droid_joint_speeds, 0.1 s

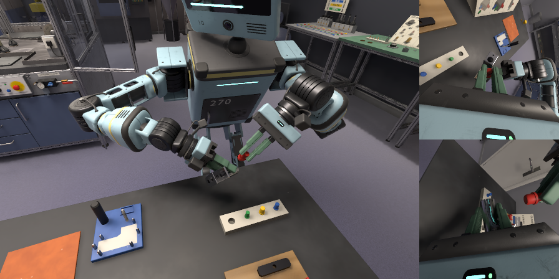R joints 104 64 -76 121 -82 34 -87, 510 -134 129, 37 79 -49, 48 28 83, 31. L joints 101 5 -44 88 -106 84 36, 545 -102 220, 14 -73 -67, -59 -60 54, 12. Torso joints 380. Base. Camera 895 -279 564, -77 17 -62, 22 98 0

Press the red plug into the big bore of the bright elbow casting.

[0.00, 0.00, 0.00, 0.00, 0.01, 0.00, -0.01, 1.00, 0.00, 0.00, 0.00, -0.01, 0.00, 0.00, 0.00, 1.00, 0.000, 0.000, 0.000, 0.00]
